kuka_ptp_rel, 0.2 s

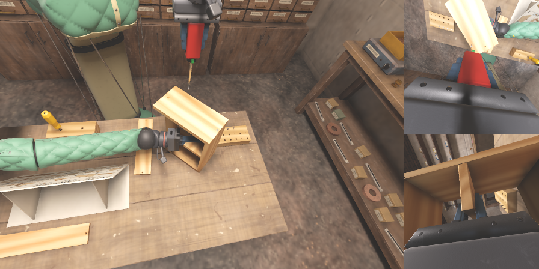R joints 52 34 -99 104 -75 -31 39, 676 107 158, 58 81 0, 0 0 -100, 15. L joints 90 47 -77 132 -82 100 61, 552 130 521, 0 1 -100, -42 -91 -1, 42. Torso joints 889. Base. Camera 950 -182 868, -35 39 -85, 58 80 13

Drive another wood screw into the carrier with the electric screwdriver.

R: PTP_REL {A1 0.16, A2 0.04, A3 0.01, A4 0.25, A5 0.52, A6 0.03, A7 -0.44}
R: GRIP(0.0)
L: PTP_REL {A1 1.50, A2 -4.26, A3 -0.22, A4 0.75, A5 1.51, A6 -0.32, A7 5.25}
L: GRIP(32.0)
SET_torso({t1 -2.6})
